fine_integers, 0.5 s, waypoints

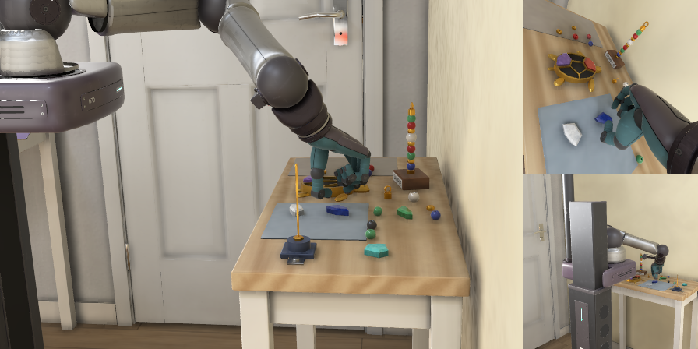R 542 31 28, 1 0 -100, 72 70 1, 14, tips 17 26 106, 17 68 108, 6 43 74, -10 40 66, -21 39 60. Base. Camera 628 -1136 386, -17 95 -26, 98 17 -4
54224,3143,2844,12216,28833,67,1443,1744,2624,10599,1709,6807,10783,629,4327,7401,-1017,4022,6590,-2140,3871,5958,0,0,0

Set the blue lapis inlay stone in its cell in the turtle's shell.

54282,3050,26,12273,28916,-23,1450,1748,2604,10600,1689,6804,10796,629,4329,7392,-1019,4022,6603,-2085,3878,5896,-16,-15,0
